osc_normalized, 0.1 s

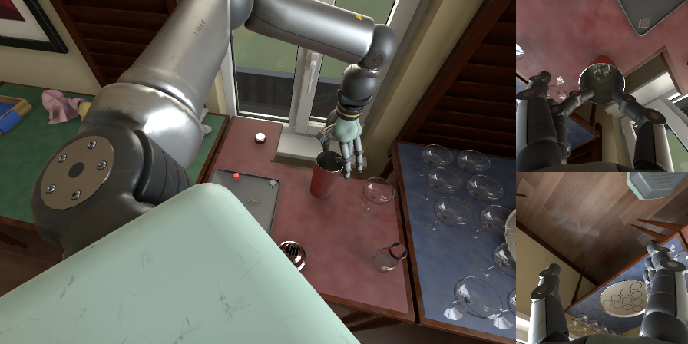R 424 -541 1083, 0 0 -100, 0 100 0, 126, tips 0 -75 145, 23 74 147, 0 74 147, -23 74 147. L 556 288 949, 0 0 -100, 8 100 0, 28, tips 0 25 144, 23 -80 144, 0 -20 146, -23 -82 144. Base. Head 52 53. Camera 101 57 1479, 37 47 -80, 79 -62 0

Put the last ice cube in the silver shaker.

[0.002, -0.004, -0.003, 0.000, 0.000, 0.000, -1.00, 0.000, 0.000, 0.000, 0.000, 0.000, 0.000, 0.000, 0.000, 0.000, 0.000, 0.000, 0.000, -0.072, 0.079, -0.003, -0.015, -0.002, 0.036, 0.40, 0.000, -0.006, 0.000, 0.000, -0.025, -0.021, 0.000, 0.000, 0.000, 0.000, -0.024, -0.021, 0.000, 0.000, 0.000, 0.000, 0.000]
